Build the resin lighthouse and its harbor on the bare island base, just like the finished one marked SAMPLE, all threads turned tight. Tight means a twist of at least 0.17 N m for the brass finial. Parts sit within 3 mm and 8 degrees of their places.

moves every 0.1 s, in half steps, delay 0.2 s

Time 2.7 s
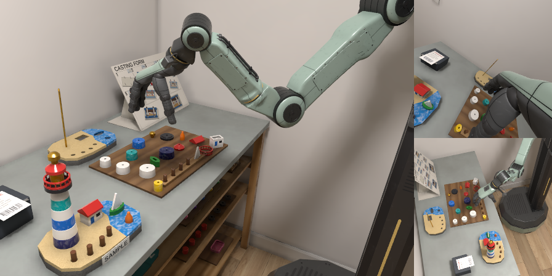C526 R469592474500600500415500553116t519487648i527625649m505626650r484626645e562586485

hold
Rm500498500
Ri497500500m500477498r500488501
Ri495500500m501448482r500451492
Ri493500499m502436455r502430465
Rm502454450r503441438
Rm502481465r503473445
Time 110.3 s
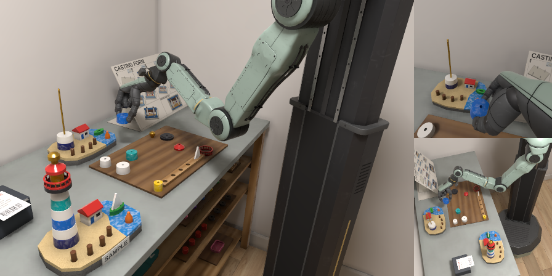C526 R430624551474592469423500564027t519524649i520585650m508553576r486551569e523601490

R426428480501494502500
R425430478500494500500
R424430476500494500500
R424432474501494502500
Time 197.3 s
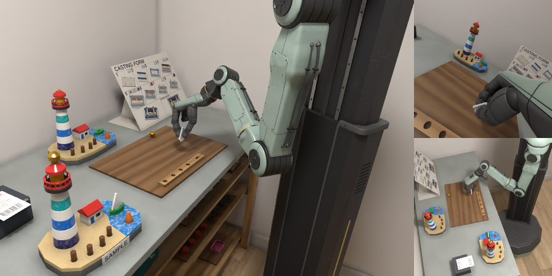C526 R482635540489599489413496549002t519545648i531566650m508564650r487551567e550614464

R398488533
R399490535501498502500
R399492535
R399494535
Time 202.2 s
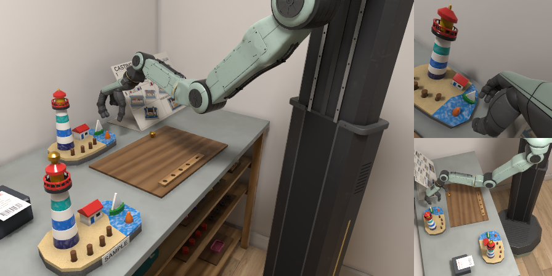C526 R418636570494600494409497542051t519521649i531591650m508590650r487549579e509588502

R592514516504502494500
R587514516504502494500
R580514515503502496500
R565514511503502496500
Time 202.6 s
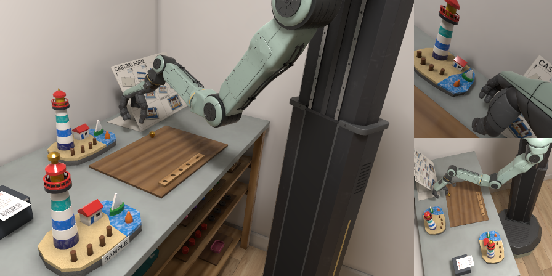C526 R439638574497600498410498544051t519521649i531591650m508590650r487549579e521596498

R548516508
R527518505501502497500
R512520501
R504512500
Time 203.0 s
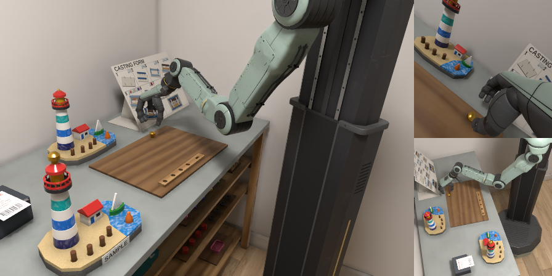C526 R454641576499600500411499545051t519521649i531591650m508590650r487549580e529601496

R501504502
hold
hold
R496512497t500503500i500498500m500497499
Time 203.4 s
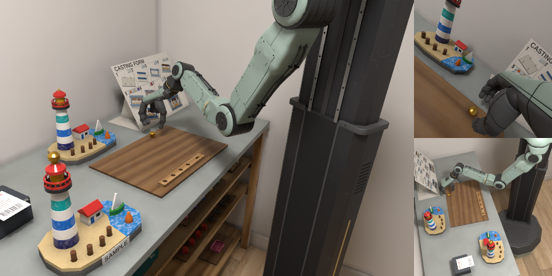C526 R456644577500600500411500546051t519521649i531591650m508590650r487549580e530601495

R495528494t500506500i500495500m500494499
R497536493500498500500m500495500
R497534495t500504500i500495500m500496500
R498528496t500504500i500495500m500496500
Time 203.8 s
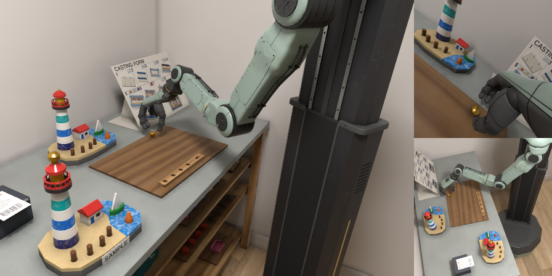C526 R455649576500600500411500545042t519526649i531587650m508585650r487549580e530602494

R499520498i500495500m500495500
R500510500t500504500i500495500m500495500
Rt500504500i500495500m500495500
Rt500504500i500495500m500495500
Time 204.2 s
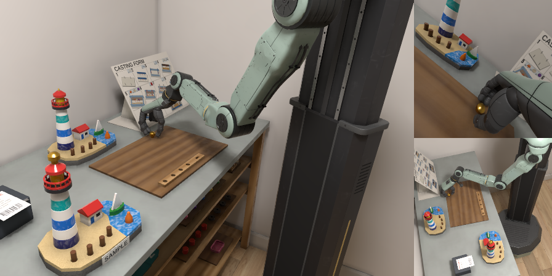C526 R455654575500600500411500545033t519529649i531581650m508581650r487549580e530602494

Rt500504500i500495500m500495500
Rt500504500i500495500m500495500
Rt500504500i500495500m500495500
Rt500505500i500495500m500495500
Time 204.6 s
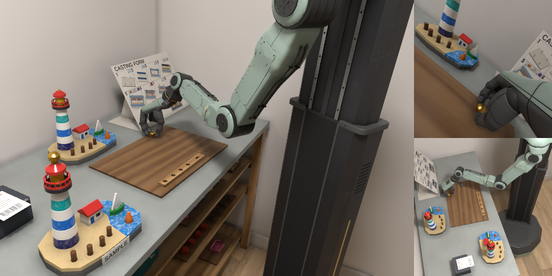C526 R455654575500600500411500545022t519534649i531575650m508575650r487549580e530602494

Rt500503499i500498499m500499499
Rt501511497i499496498m500496498r500500498
Rt502518494i498493497m500493496r500500496
Rt502519494i498491497m499491496
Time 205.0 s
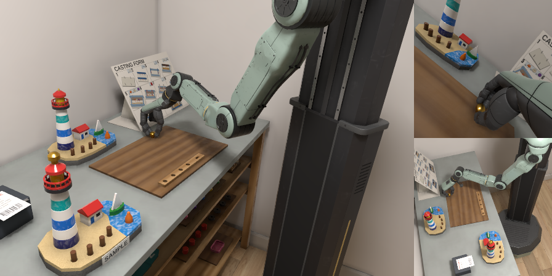C526 R455654575500600500411500545019t519535649i531572650m508572650r487549579e530602494

Ri499490497r500500496
R500496500t501518495r500500497
R500490500r500500497
R499474498r500501497
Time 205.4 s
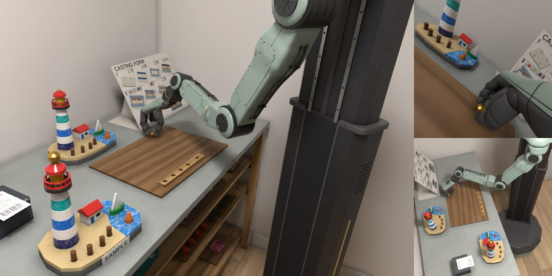C526 R455654575500600500411500545016t520537648i531572650m507572649r487549574e530602494

R496458495
R478442486500490500500m500491496r500501497
R459432475499482498500
R444430467499476498500r500501497
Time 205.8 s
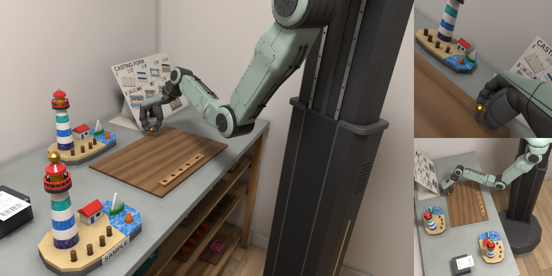C526 R454647575500600500410499544016t520537648i531572650m507572649r487550571e530602494

R438432463500472500500
R433430461500470500500
R432430459498470501500
R434432458498470501500
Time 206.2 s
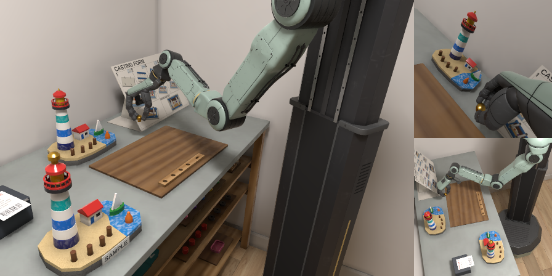C526 R439629566500600501403500523016t520537648i532572650m508572649r487551568e520596498

R434434458500470500500
R432434459500472500500
R432434459498472501500
R431436457498470501500
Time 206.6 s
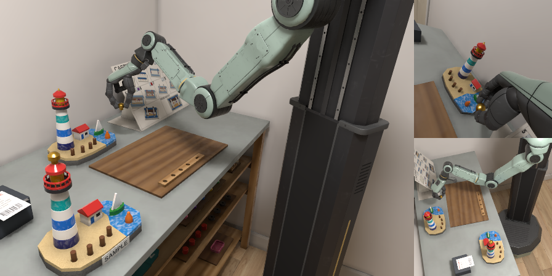C526 R426616558500600501400500503016t520537648i532572650m508572649r487551568e512590502

R431436457498470501500
R429436458500470500500
R427438459500470500500
R425442458498470501500
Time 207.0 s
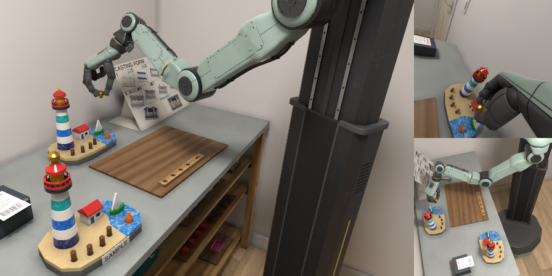C526 R410602549500600500402500480016t520537648i532572650m508572649r487551568e499578505

R427446457499470503500
R432456464501474502500
R437468470500478500500
R443482474501482502500
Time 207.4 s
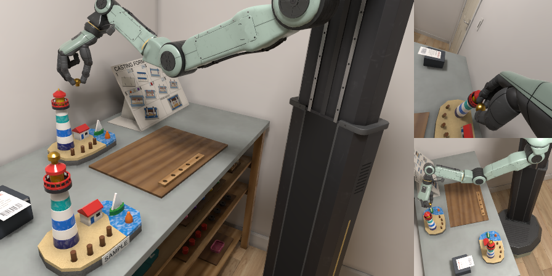C526 R393590539500600500409500458016t520537648i532572650m508572649r487551568e485561507

R456496481501486502500
R474510488499492503500
R489516496
R498516501500500500500
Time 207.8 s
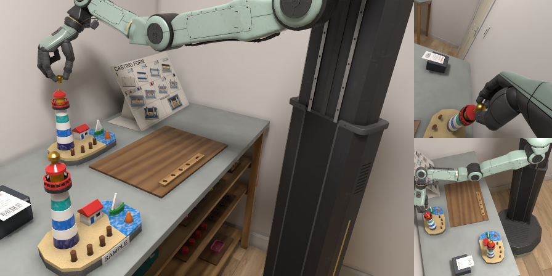C526 R382587534500600500416500446016t520537648i532572650m508572649r487551568e476542507

hold
hold
R502500499501500502500
hold
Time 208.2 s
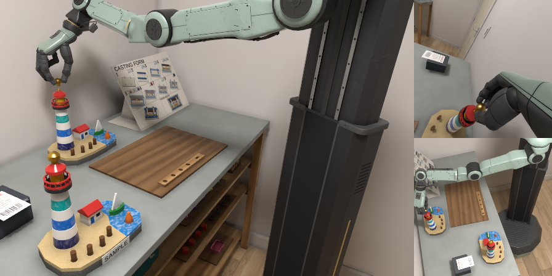C526 R381590534500600500416500446016t520537648i532572650m508572649r487551568e475539507

hold
R499504498
R496508497
R498510496
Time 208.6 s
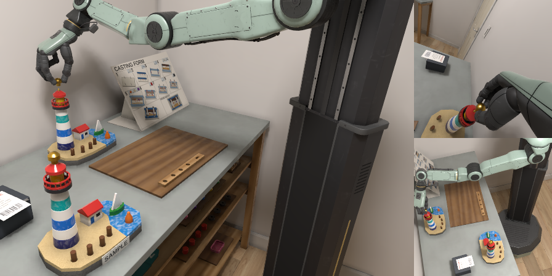C526 R381590534499600500416500446016t520537648i532572650m508572649r487551568e475541507

R499510498
R500510500
R500508500
hold
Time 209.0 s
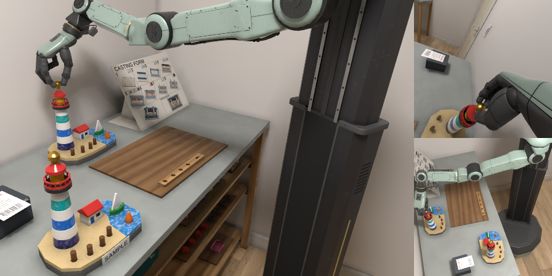C526 R381592534500600500416500445016t520537648i532572650m508572649r487551568e475541506

R500506500
hold
hold
R497500499500514500500t501521493i497489496m500491496r500501500
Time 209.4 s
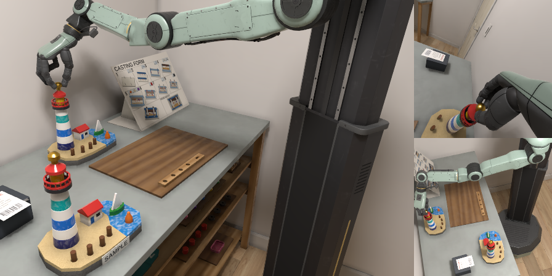C526 R381593534500600500416500445016t520537648i532571650m508571649r487551568e475541507

R499498498500526500500t502524492i497488496m500490496
R500498500500534500500m500489496
R498498501500544500500
R498498501500550500500
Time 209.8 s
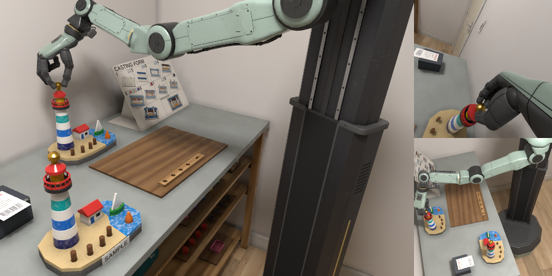C526 R381593534500600500410500457016t520537648i531571650m508571649r487552568e477548505

R498498501500552500500
R498498501502558499500
R498498501502566499500
R498498501500572500500
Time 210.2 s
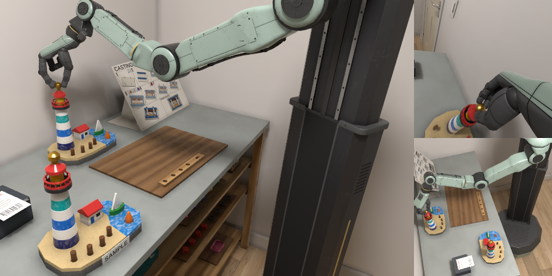C526 R381593534500600500400500494016t520537649i531571650m508571650r487552568e480562499

R500498500500574500500
R500498500502574499500
R498500501502574499500
R501498502502576499500
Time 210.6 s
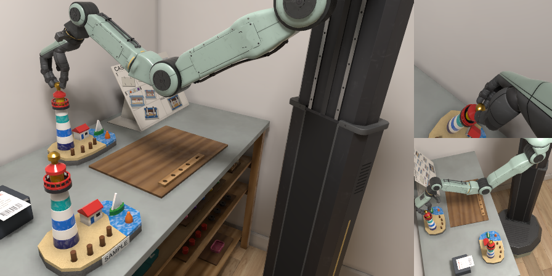C526 R381593534500600499412500547016t520537649i531571650m508571650r487552568e481570490

R501498502502576499500
R499500503502574499500
R501498502502574499500
R501498502501564497500
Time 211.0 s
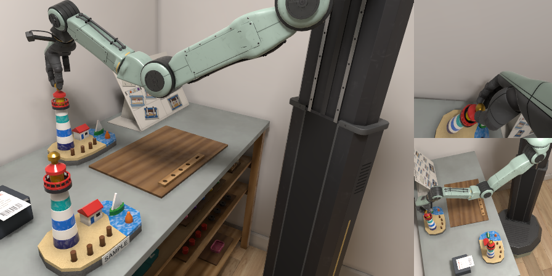C526 R381593534499600500452500588016t520537649i531571650m508571650r487552568e476568482

R499498503501548497500
R501498502500538500500
R501498502500536500500
R501498502500536500500
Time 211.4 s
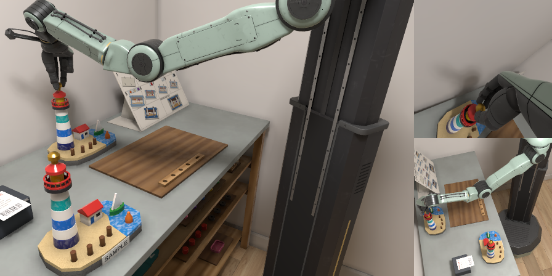C526 R381593534500600500494500600016t520537649i531571650m508571650r487552568e468557479

R501498502500526500500
hold
R501498502500502500500
hold
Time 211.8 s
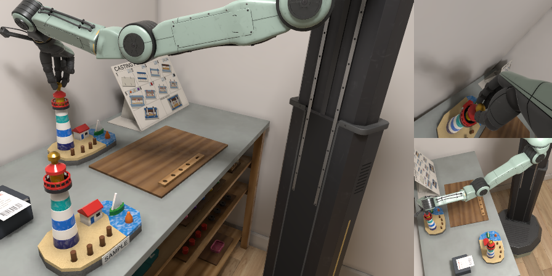C526 R381593534500600500516500599016t520537649i531571650m508571650r487552568e463545479

Rt502523492i498490496m499491495
R500498500500496500500t501510497i499495498m500496498
R499498498500494500500t500499500i500501500m501500500
R499498498500484500500m500501500
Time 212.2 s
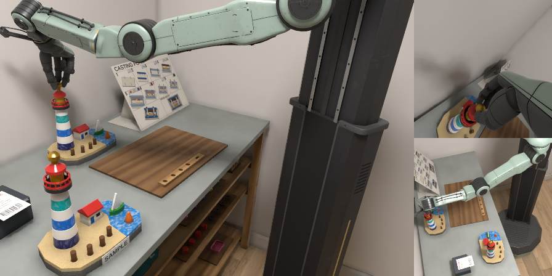C526 R381593534500600500517500599016t520536649i531571650m508571649r487552568e463544479

R499498498500468500500
R499500498500458500500t499500500i500501500m500501500
R501500497500448500500t500499500i500502500m500502500
R502500499500442500500t500495500i500507500m500506500r500499502
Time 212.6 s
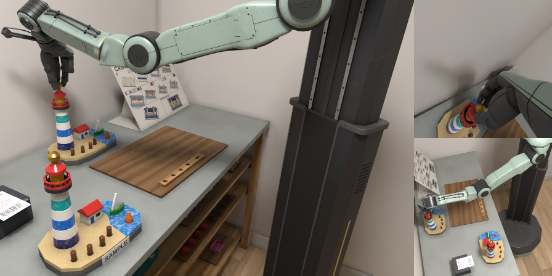C526 R381593534500600500495500600020t520534649i531573650m508573650r487552568e468555479

R502500499500440500500m500508500r500498506
R500500500500434500500t500498500m500505500r500499506
R501502502500428500500t500502500r500499507
R503502501498426501500m500499500r500499506
